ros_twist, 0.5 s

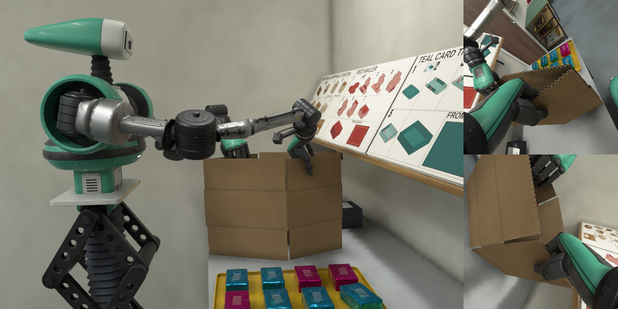R 610 -8 277, 38 15 -91, -37 93 0, 3, tips 15 36 124, 21 52 126, 4 54 125, -13 54 121, -27 53 109. L 388 95 272, 13 6 -99, -37 93 0, 2, tips 15 -35 125, 21 -52 126, 4 -52 126, -12 -52 122, -28 -54 109. Base. Camera 366 -1170 503, 1 99 -14, 100 -2 -6

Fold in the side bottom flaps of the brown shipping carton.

right_twist: {linear: {x: -0.011, y: -0.017, z: 0.009}, angular: {x: 0.00, y: 0.00, z: -0.02}}
right_gripper: {position: 0.000}
right_thumb: {thumb_x: 0.008, thumb_y: 0.059, thumb_z: -0.029}
right_index: {index_x: -0.004, index_y: -0.033, index_z: -0.016}
right_middle: {middle_x: 0.000, middle_y: -0.012, middle_z: -0.009}
right_ring: {ring_x: 0.002, ring_y: -0.009, ring_z: -0.005}
right_little: {little_x: 0.000, little_y: -0.007, little_z: 0.000}
left_twist: {linear: {x: 0.006, y: 0.022, z: 0.008}, angular: {x: 0.00, y: 0.00, z: 0.00}}
left_gripper: {position: 0.000}
left_thumb: {thumb_x: 0.007, thumb_y: -0.055, thumb_z: -0.029}
left_index: {index_x: -0.002, index_y: 0.029, index_z: -0.016}
left_middle: {middle_x: 0.002, middle_y: 0.014, middle_z: -0.010}
left_ring: {ring_x: 0.001, ring_y: 0.013, ring_z: -0.004}
left_little: {little_x: 0.002, little_y: 0.009, little_z: 0.000}
cmd_vel: {linear: {x: 0.000, y: 0.000}, angular: {z: 0.000}}
